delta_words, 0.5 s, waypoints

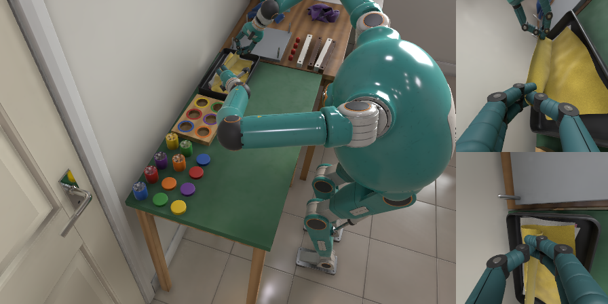R 60 937 1379, -46 88 15, 83 48 -28, 0, tips 0 -1 144, 12 -4 144, -12 2 147. L -12 916 1190, -26 34 90, 51 84 -17, 0, tips 0 -2 141, 12 -1 145, -12 -3 146. Base. Camera 1009, 1 76 65, 100 -1 0

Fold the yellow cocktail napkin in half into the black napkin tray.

R left 35 up 30 away 15 tipleft 1t500529479i500481487m500474484 L left 45 up 15 away 15 tipaway 0t500479484i500520488m500522486 B500500500
